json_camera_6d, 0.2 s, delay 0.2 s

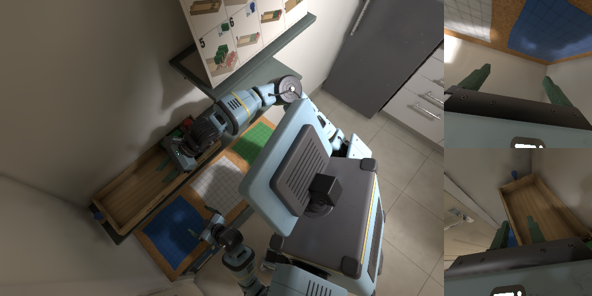R -197 88 841, -68 65 34, -53 -75 39, 38. L -100 314 1101, -65 -15 74, -56 75 -34, 110. Base. Camera 1978, -4 -44 -90
{"right": {"position": [-0.197, 0.088, 0.841], "rotation": [-0.513, -0.084, -0.854, -0.529, -0.753, 0.392], "gripper": 0.038}, "left": {"position": [-0.100, 0.314, 1.101], "rotation": [0.508, 0.638, 0.578, -0.562, 0.754, -0.339], "gripper": 0.110}, "base": [0.000, 0.000, 0.000]}

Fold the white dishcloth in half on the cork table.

{"right": {"position": [-0.197, 0.088, 0.840], "rotation": [-0.513, -0.084, -0.854, -0.528, -0.753, 0.392], "gripper": 0.038}, "left": {"position": [-0.100, 0.315, 1.101], "rotation": [0.508, 0.638, 0.578, -0.562, 0.755, -0.339], "gripper": 0.110}, "base": [-0.059, -0.064, -0.020]}
